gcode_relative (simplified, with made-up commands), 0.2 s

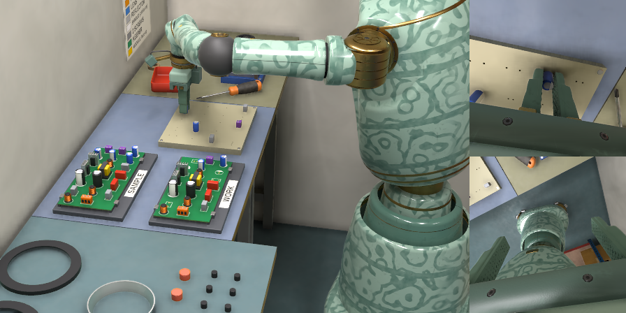R 402 -129 301, 0 0 -100, 0 -100 0, 110. L 613 133 18, 0 0 -100, 20 -98 0, 14. Base. Camera -228 1787 953, 33 -80 -51, -92 -39 1

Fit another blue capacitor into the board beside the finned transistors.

T2 G91 G1 X-0.8 Y0.2 Z0.6 A0.0 B0.0 C0.0 S0.0
